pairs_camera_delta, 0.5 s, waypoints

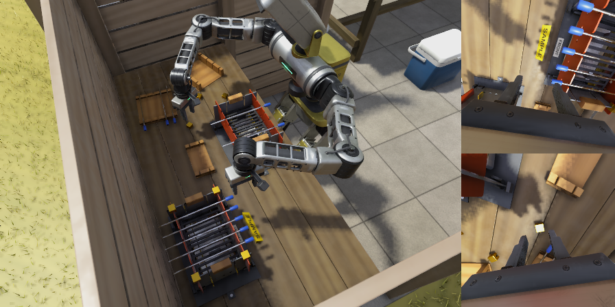R -185 -175 1334, 5 57 82, -54 71 -45, 42. L 46 109 995, 4 56 83, -92 35 -19, 60. Base. Camera 1096, -4 -56 -83

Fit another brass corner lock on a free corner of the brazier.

R: position x=-5 y=+37 z=+59 rotation rx=+0.8 ry=+0.4 rz=+1.8 | L: position x=+0 y=+0 z=+0
